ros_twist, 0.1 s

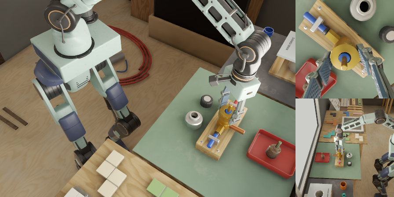R 587 222 114, -1 1 -100, -93 36 1, 55. Base. Camera 800 -339 851, -46 43 -78, 68 73 0

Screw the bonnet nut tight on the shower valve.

twist: {linear: {x: -0.006, y: 0.005, z: -0.001}, angular: {x: 0.00, y: 0.00, z: 0.00}}
gripper: {position: 0.045}
cmd_vel: {linear: {x: 0.000, y: 0.000}, angular: {z: 0.00}}
